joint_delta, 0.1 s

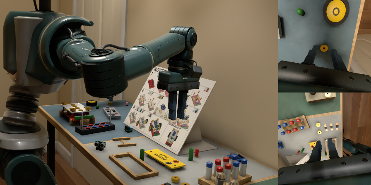R joints 113 102 -100 128 -86 103 -68, 279 -420 220, 0 0 -100, -100 -10 0, 19. L joints 84 52 -113 43 -72 69 -26, 523 540 41, 0 0 -100, 25 97 0, 42. Torso joints 407. Base. Camera -278 -1185 471, 49 85 -20, 87 -49 5

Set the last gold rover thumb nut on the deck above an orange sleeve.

L499500500501499497498500 B500500500
